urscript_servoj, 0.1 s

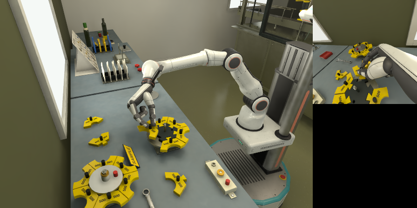R joints 4 31 66 39 76 -42, 766 191 132, -19 75 -64, 97 26 1, 0, tips 32 53 178, 31 82 175, 8 57 91, -14 53 83, -30 53 77. Torso joints 277. Camera 894 895 700, -19 -82 -55, -97 24 -3
servoj([0.0762, 0.5484, 1.1542, 0.6793, 1.3207, -0.7317])
rq_move(255)
set_thumb([0.032, 0.053, 0.178])
set_index([0.031, 0.082, 0.175])
set_middle([0.008, 0.057, 0.091])
set_ring([-0.014, 0.053, 0.083])
set_little([-0.030, 0.053, 0.077])
set_torso([0.277])

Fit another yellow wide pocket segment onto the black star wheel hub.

servoj([0.0337, 0.5429, 1.1866, 0.6999, 1.2874, -0.7364])
set_thumb([0.034, 0.068, 0.173])
set_index([0.030, 0.070, 0.170])
set_ring([-0.014, 0.053, 0.084])
